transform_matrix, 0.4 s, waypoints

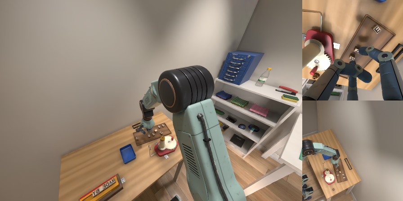R 441 -75 105, 0 0 -100, 98 -21 0, 36, tips 0 29 102, 21 12 147, -21 12 147. Base. Camera 47 161 707, 68 -46 -57, -56 -83 0
matrix: 0.213 0.977 -0.004 0.441 0.977 -0.213 -0.001 -0.075 -0.002 -0.003 -1.000 0.105; gripper: 0.036; thumb: 0.000 0.029 0.102; index: 0.021 0.012 0.147; middle: -0.021 0.012 0.147
base: 0.000 0.000 0.000

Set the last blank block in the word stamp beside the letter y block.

matrix: -0.064 0.998 0.000 0.473 0.998 0.064 -0.004 -0.173 -0.004 -0.001 -1.000 0.062; index: 0.022 0.013 0.147; middle: -0.022 0.012 0.147
